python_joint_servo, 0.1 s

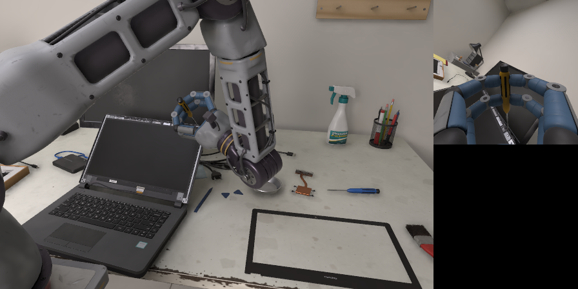R joints 43 55 110 83 113 -115, 778 -146 266, 48 80 35, 53 -58 61, 9, tips 18 -13 128, 18 12 129, -18 12 129, -18 -12 129. Torso joints 390. Base. Camera 45 -363 499, 90 16 -41, 18 -98 1
arm.servo_j([0.756, 0.959, 1.919, 1.455, 1.976, -2.004])
arm.gripper.move(0.009)
arm.move_thumb(0.018, -0.013, 0.128)
arm.move_index(0.018, 0.012, 0.129)
arm.move_middle(-0.018, 0.012, 0.129)
arm.move_ring(-0.018, -0.012, 0.129)
torso.move(0.390)
base.move(0.000, 0.000, 0.000)

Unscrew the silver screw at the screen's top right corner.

arm.servo_j([0.751, 0.970, 1.917, 1.470, 1.982, -2.006])
arm.gripper.move(0.000)
arm.move_thumb(0.018, -0.006, 0.123)
arm.move_index(0.018, 0.002, 0.123)
arm.move_middle(-0.018, 0.001, 0.124)
arm.move_ring(-0.018, 0.002, 0.121)
